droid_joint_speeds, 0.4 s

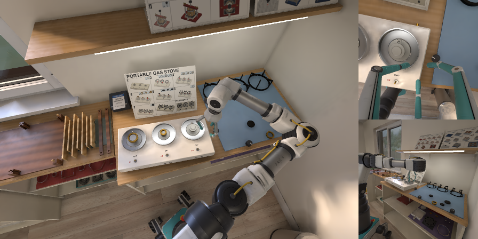R joints 92 99 -74 118 -84 99 -22, 349 -439 924, 0 0 -100, -74 -67 0, 56, tips 0 -34 200, 30 17 199, -30 17 199. Torso joints 258. Base. Head -39 60. Camera 131 -53 1765, 38 -31 -87, -63 -77 0

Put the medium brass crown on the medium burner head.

[0.02, 0.56, -0.18, -0.13, -0.06, -0.13, -0.67, 0.68, 0.000, 0.000, 0.000, 0.000, 0.000, 0.000, 0.000, 0.000, 0.000, 0.003, 0.000, 0.000, 0.000, 0.00, 0.00]
